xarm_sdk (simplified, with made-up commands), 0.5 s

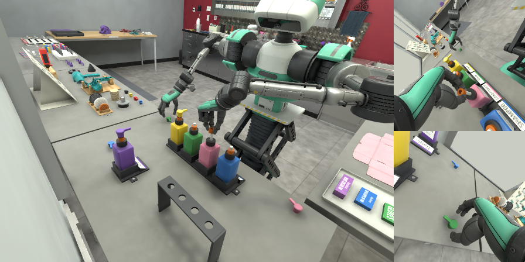R 322 -402 49, 4 0 -100, 98 -22 3, 50, tips 15 14 124, 23 79 126, 6 79 126, -10 40 66, -21 39 60. L 435 13 202, 0 0 -100, 18 98 0, 12, tips 15 -31 125, 23 -56 126, 6 -60 125, -10 -43 56, -22 -42 51. Base. Camera 901 392 561, -61 -59 -53, -73 68 8
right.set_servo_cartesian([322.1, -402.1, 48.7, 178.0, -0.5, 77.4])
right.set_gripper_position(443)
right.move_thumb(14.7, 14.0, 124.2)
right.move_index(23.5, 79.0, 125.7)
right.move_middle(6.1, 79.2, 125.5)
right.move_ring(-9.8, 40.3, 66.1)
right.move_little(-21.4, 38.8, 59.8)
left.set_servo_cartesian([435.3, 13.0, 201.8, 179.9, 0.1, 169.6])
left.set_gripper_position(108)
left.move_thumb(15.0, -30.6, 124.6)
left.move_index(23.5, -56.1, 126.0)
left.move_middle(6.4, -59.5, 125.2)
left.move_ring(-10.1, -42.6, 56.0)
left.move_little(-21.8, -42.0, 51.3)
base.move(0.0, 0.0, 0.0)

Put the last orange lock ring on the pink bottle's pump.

right.set_servo_cartesian([322.1, -402.1, 48.6, 178.0, -0.5, 77.4])
right.set_gripper_position(444)
right.move_thumb(14.8, 13.9, 124.2)
right.move_middle(5.4, 79.7, 125.5)
right.move_little(-21.5, 38.8, 59.5)
left.set_servo_cartesian([430.1, 12.8, 193.5, 180.9, -2.8, 169.6])
left.set_gripper_position(3)
left.move_thumb(15.9, -43.4, 121.0)
left.move_index(22.9, -50.0, 123.6)
left.move_middle(6.5, -54.6, 123.4)
left.move_ring(-10.5, -42.1, 56.4)
left.move_little(-21.1, -41.2, 52.1)
base.move(-0.1, -0.1, 0.0)
